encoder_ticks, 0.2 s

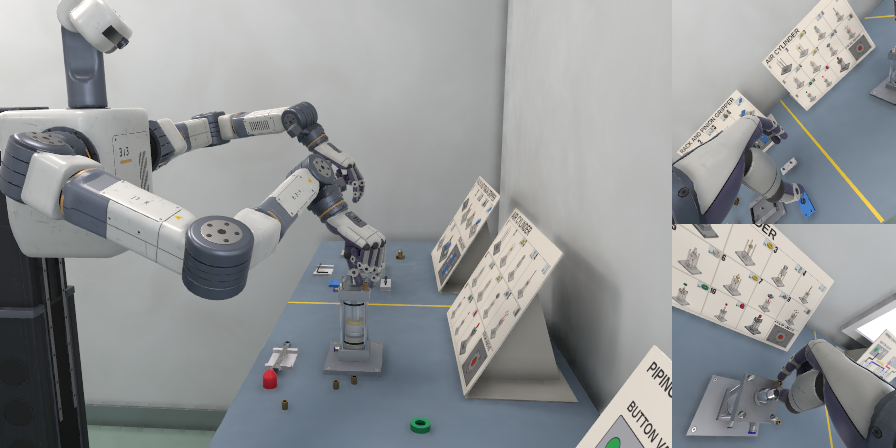R joints 68 16 -70 98 31 -104 83, 582 -26 174, 0 0 -100, 95 -30 0, 2, tips 16 35 124, 17 58 126, 7 45 64, -10 42 56, -22 41 51. L joints 121 84 -113 117 81 -62 26, 499 370 273, 0 0 -100, -98 17 0, 72, tips 15 -4 124, 23 -90 126, 6 -90 125, -10 -40 66, -21 -39 59. Torso joints 710. Base. Camera 629 -1145 517, -9 98 -20, 100 9 -1
2817,2235,1252,3162,2405,867,2988,2,16,35,124,17,58,126,7,45,64,-10,42,56,-22,41,51,3425,3000,767,3382,2969,1344,2349,72,15,-4,124,23,-90,126,6,-90,125,-10,-40,66,-21,-39,59,710,0,0,2048

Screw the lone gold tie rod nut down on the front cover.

2823,2291,1245,3200,2451,984,2856,9,15,30,124,16,64,126,7,45,66,-10,42,59,-22,41,53,3425,3000,766,3384,2968,1344,2351,72,15,-4,124,23,-90,126,6,-91,125,-10,-40,66,-21,-39,58,711,0,0,2048
